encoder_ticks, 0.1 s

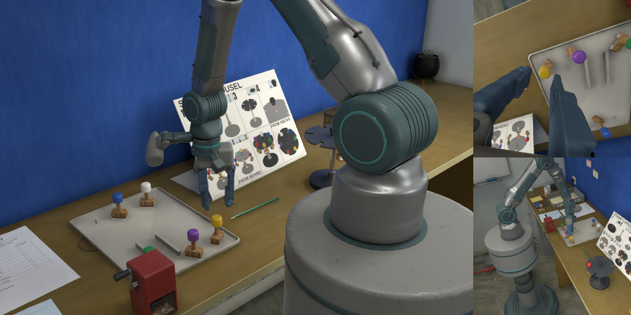R joints -7 42 122 0 16 36, 473 58 113, 0 0 -100, 49 87 0, 37. Torso joints 260. Base. Camera -465 636 755, 74 -52 -43, -58 -81 -1
1963,2527,3431,2053,2235,2458,37,260,0,0,2048

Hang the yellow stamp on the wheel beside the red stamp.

1961,2571,3418,2031,2205,2482,37,260,0,0,2048
